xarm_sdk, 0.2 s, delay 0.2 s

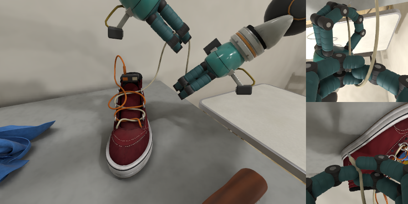R 484 -148 908, 35 60 -72, -71 67 22, 0, tips 0 -7 128, 12 7 130, -12 2 128. L 487 -142 1019, 8 -74 -67, 99 2 11, 0, tips 0 3 126, 12 1 128, -12 1 128. Base. Head -12 30. Camera 197 -19 1059, 85 -18 -50, -21 -98 0
right.set_servo_cartesian([483.9, -148.3, 908.0, 163.2, 41.6, -144.8])
right.set_gripper_position(0)
right.move_thumb(0.0, -6.8, 128.2)
right.move_index(11.5, 6.6, 130.2)
right.move_middle(-11.5, 2.4, 128.5)
left.set_servo_cartesian([487.2, -141.8, 1019.4, 170.7, 47.6, 84.0])
left.set_gripper_position(0)
left.move_thumb(0.0, 2.5, 126.3)
left.move_index(11.5, 0.8, 128.5)
left.move_middle(-11.5, 0.7, 128.4)
base.move(0.0, 0.0, 0.0)
head.move(-12.0, 30.1)

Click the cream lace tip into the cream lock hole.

right.set_servo_cartesian([483.7, -147.9, 908.0, 163.2, 41.6, -144.8])
right.move_thumb(0.0, -1.5, 124.8)
right.move_index(11.5, 0.2, 127.0)
right.move_middle(-11.5, 0.2, 127.2)
left.set_gripper_position(3)
left.move_thumb(0.0, -9.5, 117.0)
left.move_index(11.5, 11.2, 121.3)
left.move_middle(-11.5, 11.3, 121.3)
